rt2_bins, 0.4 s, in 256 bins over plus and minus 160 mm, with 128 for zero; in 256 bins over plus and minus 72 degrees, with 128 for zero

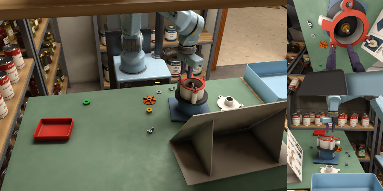R 569 138 184, 0 0 -100, 93 37 0, 28. Base. Camera 1390 -173 721, -78 14 -61, 17 98 1

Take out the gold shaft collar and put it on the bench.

0 138 146 124 128 128 125 156 128 128 128
